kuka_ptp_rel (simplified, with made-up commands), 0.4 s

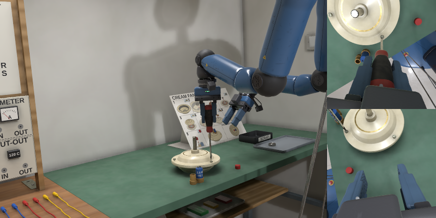R joints 22 -3 98 42 -89 -81, 469 -214 166, 33 58 -74, 87 -50 0, 50. L joints -30 17 93 0 -110 -36, 472 -8 213, 0 0 -100, -91 -41 0, 30. Torso joints 838. Base. Camera -78 1168 438, 53 -84 -14, -85 -53 -6

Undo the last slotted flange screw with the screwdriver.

R: PTP_REL {A1 -0.02, A2 0.04, A3 -0.06, A4 -0.01, A5 0.01, A6 0.01}
L: PTP_REL {A1 -0.04, A2 0.01, A3 -1.10, A4 0.04, A5 1.05, A6 8.32}
L: GRIP(0.0)
